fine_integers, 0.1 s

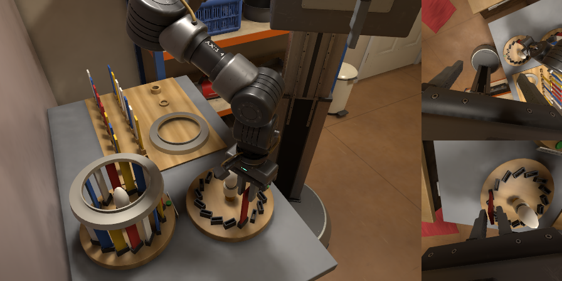R 494 -198 167, 0 0 -100, -53 -85 0, 20. L 458 -1 546, 0 0 -100, 0 -100 0, 110. Base. Camera 954 -221 759, -72 -10 -68, -14 99 0
49375,-19805,16658,30158,-8722,13,2002,45757,-103,54570,-31404,-18,4,11000,0,0,0

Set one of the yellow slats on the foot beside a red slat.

49225,-20044,19639,30197,-8590,10,2002,45728,-118,54586,-31405,-21,-4,11000,-4,0,-3
